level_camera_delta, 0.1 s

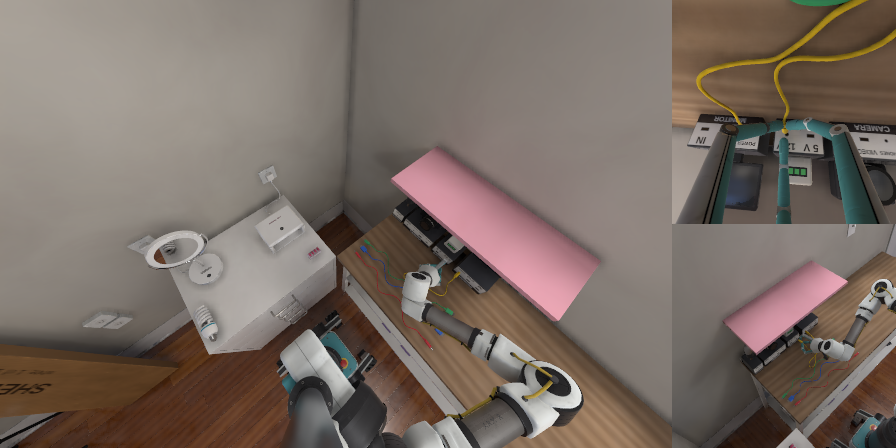R 447 959 291, 62 66 42, -29 -31 91, 14, tips 0 -7 199, 7 5 198, -21 12 200. Base. Camera 1758, 0 88 47, 100 0 0

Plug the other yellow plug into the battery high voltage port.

R501498505502500499486t500506498i494494497m500500500 B500500500
